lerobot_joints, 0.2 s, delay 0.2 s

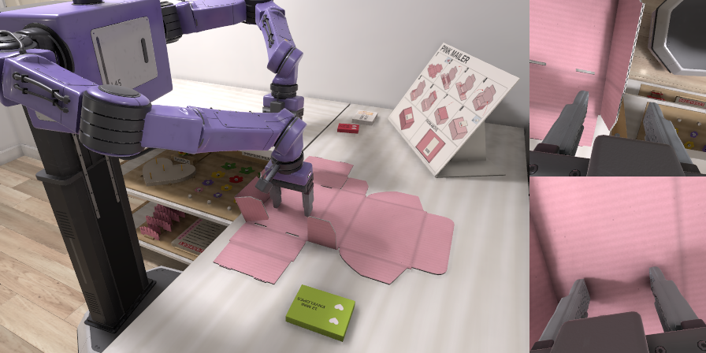R joints 83 21 75 81 -70 -71 -3, 527 -16 817, 3 21 -98, 99 -13 0, 69. L joints 99 48 69 113 -63 -81 -12, 451 142 900, 0 -12 -99, -99 13 -1, 64. Torso joints 755. Base. Camera 737 -750 1336, -31 81 -50, 94 34 -3
{"right_j1.pos": 82.8, "right_j2.pos": 20.8, "right_j3.pos": 74.9, "right_j4.pos": 81.0, "right_j5.pos": -69.7, "right_j6.pos": -71.2, "right_j7.pos": -3.2, "right_grip.pos": 74, "left_j1.pos": 99.4, "left_j2.pos": 48.0, "left_j3.pos": 68.8, "left_j4.pos": 112.5, "left_j5.pos": -62.6, "left_j6.pos": -81.2, "left_j7.pos": -11.9, "left_grip.pos": 68, "t1.pos": 755.1, "forward.pos": 0.0, "left.pos": 0.0, "turn_left.pos": 0.0}

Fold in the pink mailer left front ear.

{"right_j1.pos": 81.5, "right_j2.pos": 20.0, "right_j3.pos": 74.7, "right_j4.pos": 79.5, "right_j5.pos": -69.7, "right_j6.pos": -70.7, "right_j7.pos": -4.3, "right_grip.pos": 74, "left_j1.pos": 98.2, "left_j2.pos": 54.9, "left_j3.pos": 61.1, "left_j4.pos": 124.6, "left_j5.pos": -75.3, "left_j6.pos": -81.7, "left_j7.pos": -3.9, "left_grip.pos": 68, "t1.pos": 753.3, "forward.pos": 0.0, "left.pos": 0.0, "turn_left.pos": 0.0}
